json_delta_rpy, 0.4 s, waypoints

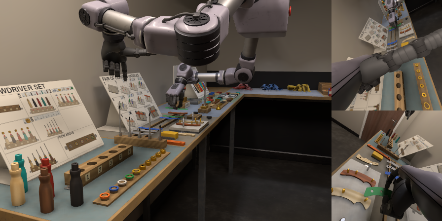R 415 -271 937, 0 -1 -100, 24 97 -1, 8, tips 15 29 108, 22 60 110, 5 43 68, -12 41 60, -27 38 55. L 391 329 1123, -9 15 -99, -49 85 17, 76, tips 122 -1 32, 30 -143 97, 5 -40 64, -11 -38 59, -27 -36 55. Base. Camera -73 1118 1196, 36 -92 -18, -93 -37 0

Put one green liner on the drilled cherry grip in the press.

{"right": {"position": {"x": -71.2, "y": 50.9, "z": -6.6}, "rotation": {"roll": 0.5, "pitch": 0.2, "yaw": -0.5}, "grip": 0.00, "thumb": {"thumb_x": 0.9, "thumb_y": 4.3, "thumb_z": -1.5}, "index": {"index_x": 0.0, "index_y": -3.7, "index_z": -1.5}, "middle": {"middle_x": 0.0, "middle_y": 0.0, "middle_z": -0.1}, "ring": {"ring_x": 0.1, "ring_y": 0.0, "ring_z": -0.1}, "little": {"little_x": 0.2, "little_y": -0.4, "little_z": 0.3}}, "left": {"position": {"x": -0.3, "y": 0.1, "z": -0.1}, "rotation": {"roll": 0.1, "pitch": 0.0, "yaw": 0.0}, "thumb": {"thumb_x": 0.3, "thumb_y": -0.4, "thumb_z": 0.4}, "index": {"index_x": 0.5, "index_y": -0.1, "index_z": -0.1}, "middle": {"middle_x": 0.0, "middle_y": 0.2, "middle_z": 0.7}, "ring": {"ring_x": 0.4, "ring_y": 0.7, "ring_z": -0.3}, "little": {"little_x": -0.2, "little_y": 0.9, "little_z": 0.5}}}
